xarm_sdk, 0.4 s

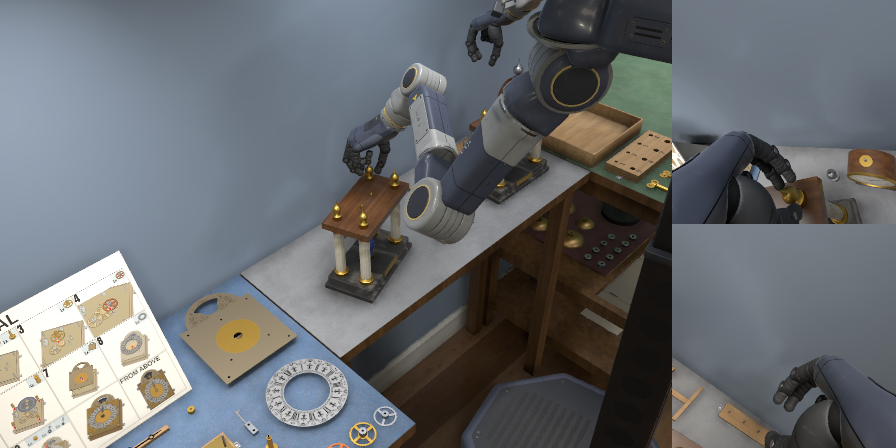R 444 -282 1133, 0 0 -100, 98 -18 0, 28, tips 15 25 125, 24 68 125, 6 68 125, -10 40 66, -21 39 59. L 501 122 1039, 0 0 -100, -89 -47 0, 21, tips 15 -29 124, 24 -64 126, 6 -65 125, -10 -42 64, -22 -40 58. Base. Camera -210 1108 1889, 49 -60 -63, -80 -59 -7
right.set_servo_cartesian([444.2, -282.1, 1132.9, 179.7, 0.2, 79.5])
right.set_gripper_position(244)
right.move_thumb(14.7, 25.4, 124.7)
right.move_index(23.7, 67.9, 125.4)
right.move_middle(6.2, 68.1, 125.2)
right.move_ring(-9.8, 40.2, 65.8)
right.move_little(-21.3, 39.2, 59.2)
left.set_servo_cartesian([501.2, 121.5, 1038.9, 180.0, -0.2, -62.3])
left.set_gripper_position(184)
left.move_thumb(15.1, -28.8, 124.5)
left.move_index(23.8, -64.4, 125.6)
left.move_middle(6.0, -64.8, 124.9)
left.move_ring(-10.3, -41.6, 64.2)
left.move_little(-21.6, -40.0, 58.0)
base.move(0.0, 0.0, 0.0)

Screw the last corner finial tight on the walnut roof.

right.set_servo_cartesian([443.9, -281.8, 1133.1, 179.7, 0.3, 79.5])
right.set_gripper_position(245)
right.move_thumb(14.6, 25.5, 124.7)
right.move_index(23.7, 68.0, 125.4)
right.move_middle(5.7, 68.4, 125.1)
right.move_ring(-9.8, 40.2, 66.1)
right.move_little(-21.0, 39.1, 59.2)
left.set_servo_cartesian([501.6, 121.2, 1038.0, 179.8, 0.2, -62.4])
left.set_gripper_position(131)
left.move_thumb(15.1, -32.8, 123.5)
left.move_index(23.8, -62.3, 124.6)
left.move_middle(6.0, -63.8, 124.9)
left.move_ring(-10.2, -40.4, 66.5)
left.move_little(-21.6, -39.0, 59.2)
base.move(0.0, 0.1, 0.0)
